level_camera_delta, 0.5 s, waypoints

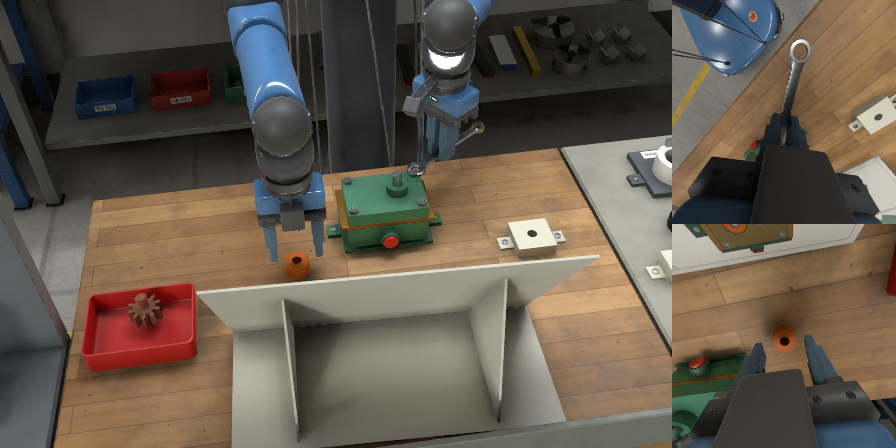R -92 790 763, 0 100 -1, -99 0 -12, 56. L 139 751 940, 0 100 0, 66 0 -75, 13. Base. Camera 839, -3 70 72, 100 4 0

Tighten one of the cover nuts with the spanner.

R499517500501499500500 L496500495500500500487 B500500500
